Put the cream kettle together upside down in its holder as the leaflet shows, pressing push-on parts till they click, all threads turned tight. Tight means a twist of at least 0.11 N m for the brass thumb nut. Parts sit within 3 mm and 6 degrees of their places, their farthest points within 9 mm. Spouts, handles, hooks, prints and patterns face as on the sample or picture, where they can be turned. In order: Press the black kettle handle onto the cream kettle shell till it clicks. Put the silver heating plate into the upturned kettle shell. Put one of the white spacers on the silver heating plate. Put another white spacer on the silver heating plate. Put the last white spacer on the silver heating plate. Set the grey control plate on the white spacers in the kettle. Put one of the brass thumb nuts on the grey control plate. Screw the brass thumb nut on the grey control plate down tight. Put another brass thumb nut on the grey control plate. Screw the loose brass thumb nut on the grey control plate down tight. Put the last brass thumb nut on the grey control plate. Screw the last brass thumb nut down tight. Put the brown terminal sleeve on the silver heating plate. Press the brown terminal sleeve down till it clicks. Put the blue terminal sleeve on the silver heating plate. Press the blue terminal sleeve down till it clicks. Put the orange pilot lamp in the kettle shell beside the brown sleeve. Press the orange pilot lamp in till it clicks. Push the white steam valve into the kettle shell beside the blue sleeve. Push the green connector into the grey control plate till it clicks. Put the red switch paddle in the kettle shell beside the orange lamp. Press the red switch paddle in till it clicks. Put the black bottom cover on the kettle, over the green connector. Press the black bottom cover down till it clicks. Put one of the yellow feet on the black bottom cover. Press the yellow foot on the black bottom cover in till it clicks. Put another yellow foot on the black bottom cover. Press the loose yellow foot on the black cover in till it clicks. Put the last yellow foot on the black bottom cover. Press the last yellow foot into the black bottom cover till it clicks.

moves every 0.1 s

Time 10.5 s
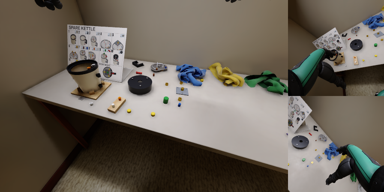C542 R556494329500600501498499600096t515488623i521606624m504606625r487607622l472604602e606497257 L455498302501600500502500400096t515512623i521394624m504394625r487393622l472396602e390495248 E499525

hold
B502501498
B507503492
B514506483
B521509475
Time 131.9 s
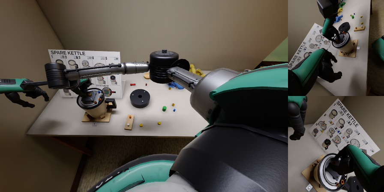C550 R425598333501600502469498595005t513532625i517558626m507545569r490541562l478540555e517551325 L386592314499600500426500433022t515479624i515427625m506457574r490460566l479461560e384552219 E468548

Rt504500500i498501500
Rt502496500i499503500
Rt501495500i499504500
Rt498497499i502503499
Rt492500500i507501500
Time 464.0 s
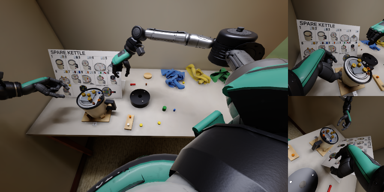C550 R472590362500600500403500476020t515523624i516572625m506544574r490540566l479539559e567535331 L402596332571570505506501400022t515479624i515428625m506457574r490460566l479461560e390563225 E468548

R537516535500506500500t501521494i502479494m500500499r500500499l500500499e514505495
R535525533500505500500t500499500i499500500m500500501r499500500l499500500
R533533530501505499500t500496501i499505501m500500501
R532536529501505499500m500500501r500500501l500500501
R530537528500505500500
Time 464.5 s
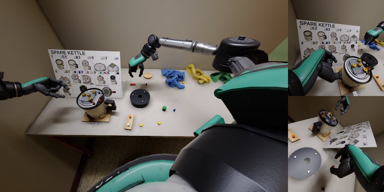C550 R490605378500600500401500486021t515522624i515572625m506544574r490540566l478539560e573540328 L402596332571570505506501400022t515479624i515428625m506457574r490460566l479461560e390563225 E468548

R529537527500505500500
R528535525500504500500
R526532523501504500500
R522526520501503500500
R518522517501503500500e490507502
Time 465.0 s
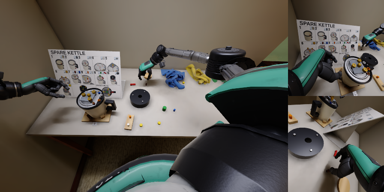C550 R503621391499600500400499493021t515522625i515572625m506544574r490540566l478539560e569548328 L402596332571570505506501400022t515479624i515428625m506457574r490460566l479461560e390563225 E468548

R513516513
R510512509500502499500
R505506504
hold
hold
hold
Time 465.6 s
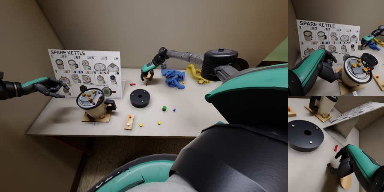C550 R506625394500600500400500495021t515522625i515572625m506544574r490540566l478539560e566550329 L402596332571570505506501400022t515479624i515428625m506457574r490460566l479461560e390563225 E468548

R500500500
R500502500t500504500i500497500
R500510500t500507500i500495500
R500518500501500501500
R500522500t500505500i500495500
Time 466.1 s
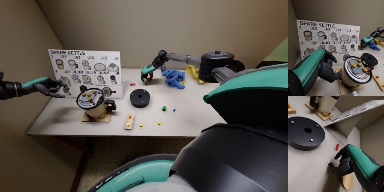C550 R506631394499600500400499495013t515528625i515568625m506544574r490540566l478539560e564552329 L402596332571570505506501400022t515479624i515428625m506457574r490460566l479461560e390563225 E468548

R501520499t500505500i500495500
R500515499i500495500
R500509500t499505500i500495500
Rt499505500i500495500
R500501500t500505500i501495500
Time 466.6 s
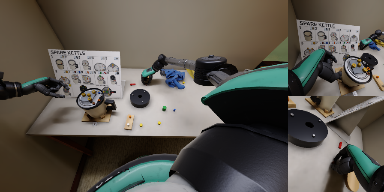C550 R506636394499600500400499495003t515535625i516561626m506544574r490540566l478539560e561556328 L402596332571570505506501400022t515479624i515428625m506457574r490460566l479461560e390563225 E468548

Rt500505500i500494500
Rt500502499i500498499
Rt501506498i501494498m500500499r500500499l501500499
Rt501511496i502490496m500500497r500500497l501500497
hold
